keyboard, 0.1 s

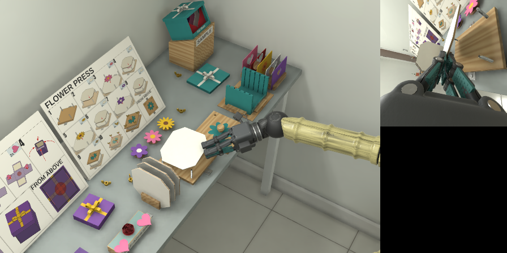R 58 1246 1102, -94 28 -21, 25 95 16, 3. Base. Camera 2143, 0 72 69, 100 0 0

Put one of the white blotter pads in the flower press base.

> d2 f3 w3 k2 j1 x2
